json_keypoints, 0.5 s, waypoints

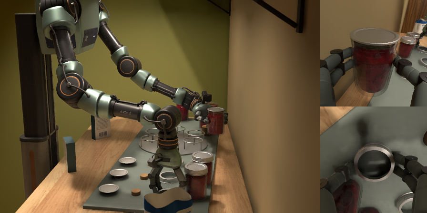R 471 -505 33, 0 0 -100, -83 56 0, 64, tips 0 -41 145, 12 41 147, -12 40 147. L 632 -95 154, 41 -91 -12, -91 -41 0, 61, tips 0 39 145, 12 -39 146, -12 -40 146. Base. Camera 541 -1708 587, -8 97 -23, 100 8 -1
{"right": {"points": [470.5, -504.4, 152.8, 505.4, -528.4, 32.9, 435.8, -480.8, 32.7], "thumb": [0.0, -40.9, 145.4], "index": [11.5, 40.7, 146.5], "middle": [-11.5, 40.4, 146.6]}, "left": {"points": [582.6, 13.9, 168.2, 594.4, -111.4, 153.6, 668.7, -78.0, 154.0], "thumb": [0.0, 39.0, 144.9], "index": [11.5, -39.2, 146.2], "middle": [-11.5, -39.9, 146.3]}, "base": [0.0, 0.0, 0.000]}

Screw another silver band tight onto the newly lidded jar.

{"right": {"points": [467.7, -494.5, 179.3, 496.4, -514.1, 59.5, 439.9, -475.7, 59.2], "thumb": [0.0, -11.1, 138.2], "index": [11.5, 16.7, 142.5], "middle": [-11.5, 17.4, 142.6]}, "left": {"points": [582.4, 13.8, 168.2, 601.2, -108.5, 153.9, 661.7, -81.2, 154.1], "thumb": [0.0, 3.3, 133.9], "index": [11.5, -9.0, 139.2], "middle": [-11.5, -9.1, 139.3]}, "base": [0.0, -0.1, 0.000]}
